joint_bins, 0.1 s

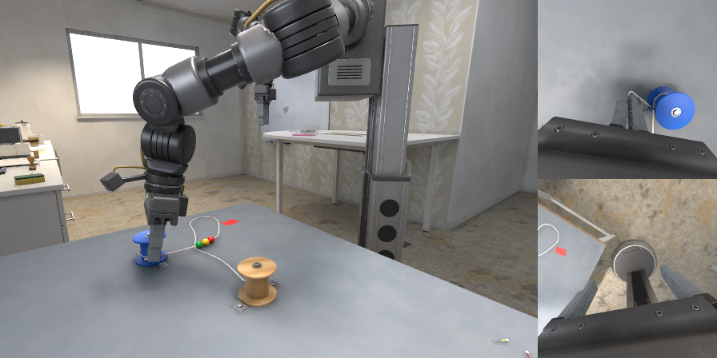R joints 110 -8 -104 126 -66 6 -137, 316 10 1078, 0 0 -100, 0 -100 0, 110. L joints 31 69 -51 82 -60 -22 124, 436 602 850, 17 11 -98, 55 -83 0, 6. Torso joints 853. Camera 160 1060 1098, 13 -97 -21, -99 -13 0

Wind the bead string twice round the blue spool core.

128 128 128 128 128 128 128 255 140 117 127 108 124 126 118 0 128
